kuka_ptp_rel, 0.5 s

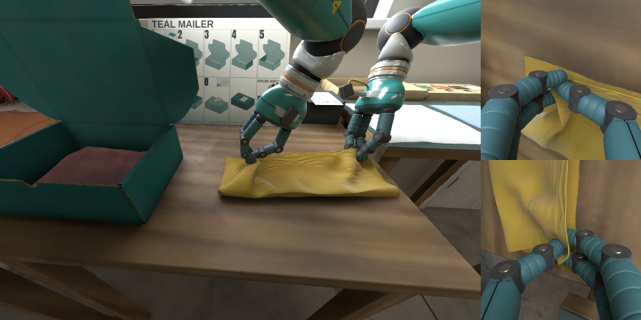R joints 62 69 -57 81 105 -90 33, 424 -335 27, -38 27 -88, 89 -13 -43, 0, tips 0 -4 145, 12 6 148, -12 1 146. L joints 112 -9 -110 44 -79 83 -22, 469 -104 26, 12 40 -91, -9 -91 -41, 0, tips 0 3 142, 12 -2 144, -12 -7 146. Torso joints 445. Base. Head -12 38. Camera 189 -18 238, 77 -16 -61, -21 -98 0

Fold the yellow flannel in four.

R: GRIP(30.1)
R: SET_thumb({thumb_x 0.0, thumb_y -31.6, thumb_z 8.0})
R: SET_index({index_x 0.0, index_y 27.0, index_z 4.9})
R: SET_middle({middle_x 0.0, middle_y 29.7, middle_z 5.4})
L: GRIP(27.5)
L: SET_thumb({thumb_x 0.0, thumb_y 25.9, thumb_z 6.7})
L: SET_index({index_x 0.0, index_y -21.3, index_z 4.8})
L: SET_middle({middle_x 0.0, middle_y -22.4, middle_z 4.9})
